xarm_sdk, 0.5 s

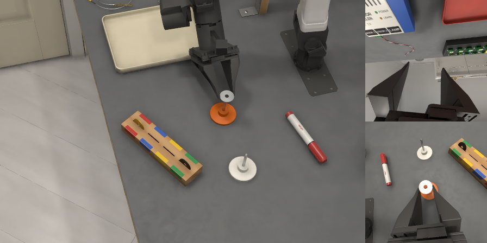R 303 -212 78, -2 64 -76, 100 2 -1, 29. L 305 296 122, 67 -3 -74, 25 95 18, 75. Camera 641 468 1106, -19 -51 -84, -96 28 4
right.set_servo_cartesian([303.1, -211.7, 77.6, -179.1, -40.1, 90.4])
right.set_gripper_position(327)
left.set_servo_cartesian([305.4, 296.5, 121.9, 166.2, 40.3, 156.4])
left.set_gripper_position(850)

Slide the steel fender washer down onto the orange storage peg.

right.set_servo_cartesian([304.1, -214.5, 73.2, -179.6, -40.3, 91.2])
right.set_gripper_position(307)
